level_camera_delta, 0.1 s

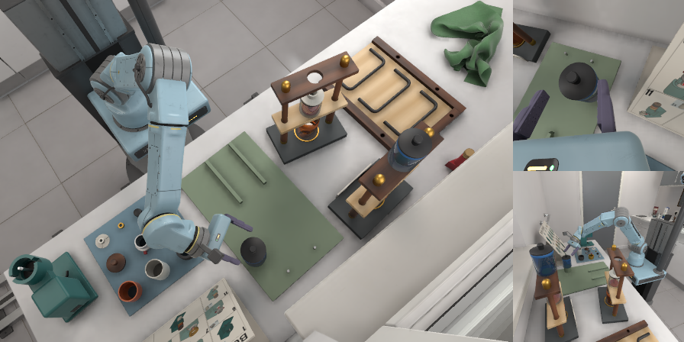R -96 892 117, 78 55 -30, -35 0 -94, 72. Base. Camera 1055, -5 93 35, 100 5 0

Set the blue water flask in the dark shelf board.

R512524496500500500500 B500500500
